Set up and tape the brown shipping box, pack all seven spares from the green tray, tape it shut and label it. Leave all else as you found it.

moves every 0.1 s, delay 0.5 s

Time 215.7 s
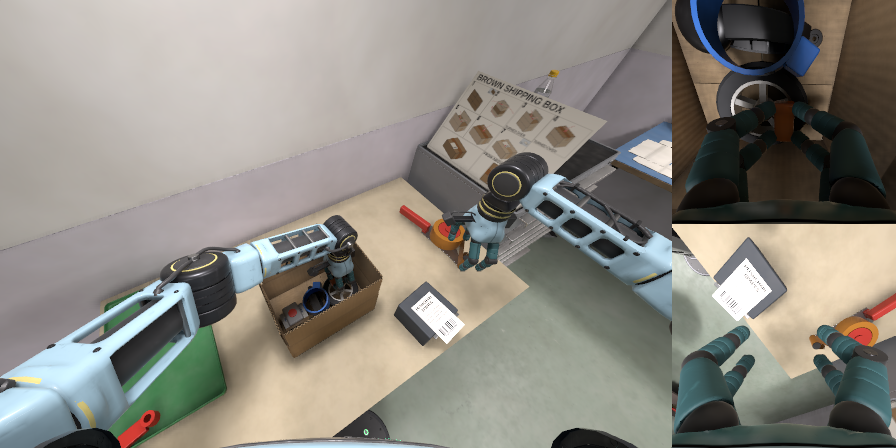C550 R575623334500600499499501600069t519457631i519542631m481543631r481457631e614573268 L500670340500600500448500585015t519515630i519484631m481484631r481515631e447589292 E500550

Lt500499500i500499500m500499500r500499500
Lt500502500i500498500m500498500r500502500
Lt500504500i500496500m500496500r500504500
Lt500508500i500492500m500493500r500508500
Lt500509501m500492500r500508500
Lt500505501i500495500m500495500r500505500
hold
L499492499
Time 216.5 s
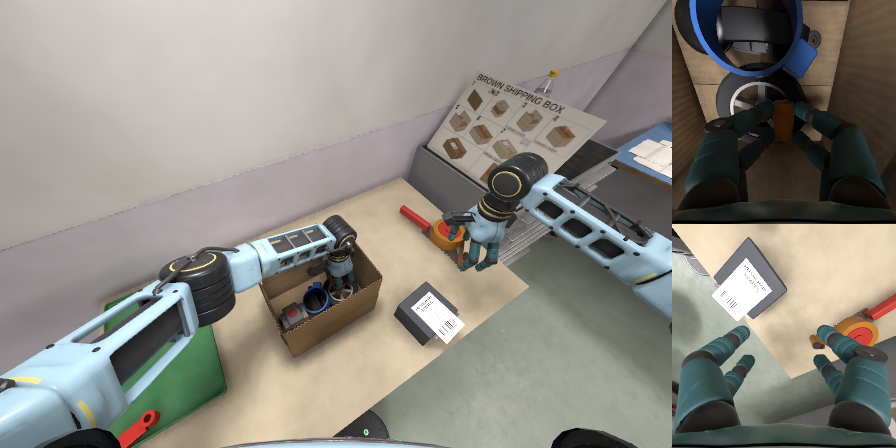C550 R575623334500600499499501600069t519457631i519542631m481543631r481457631e614573268 L500670340500600500448500585019t519517630i519482632m481482631r481517631e446589292 E500550

L499480499
L498463494
L497448484
L497435480
L497426481499500500500
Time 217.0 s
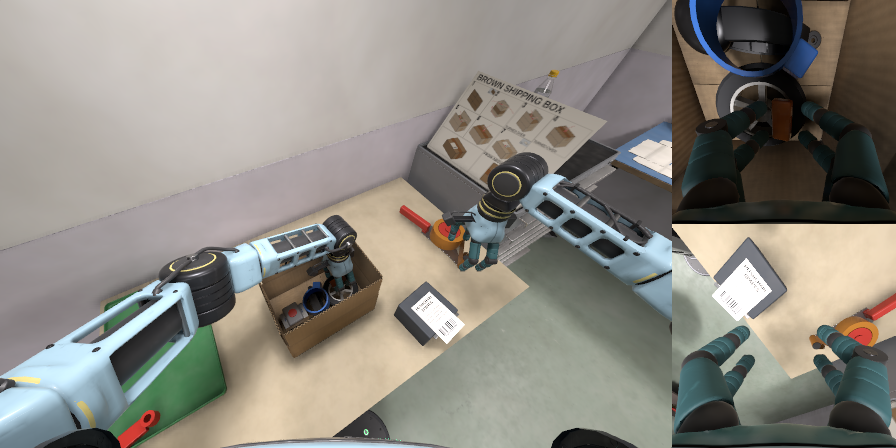C550 R575623334500600499499501600069t519457631i519542631m481543631r481457631e614573268 L500670340500600500448500585035t519526631i519475632m481475631r481525631e446589292 E500550

L495422484
L490423484
L476434477
L457452466499499501500
L440471456499498501500
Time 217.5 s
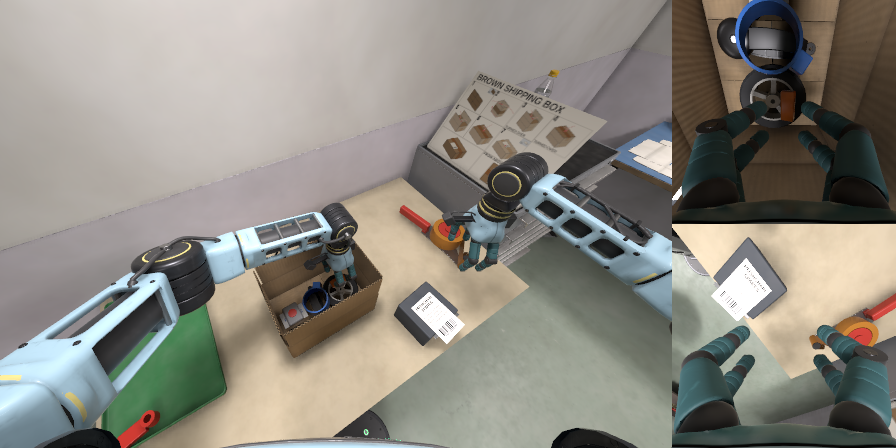C550 R575623334500600499499501600069t519457631i519542631m481543631r481457631e614573268 L499654337500600501448499585034t519525631i519475631m481475631r481525631e436584294 E500550

L430486449498497500500
L424495453498496500500
L419499466498495501500
L415501480498494501500
L412502491498495501500
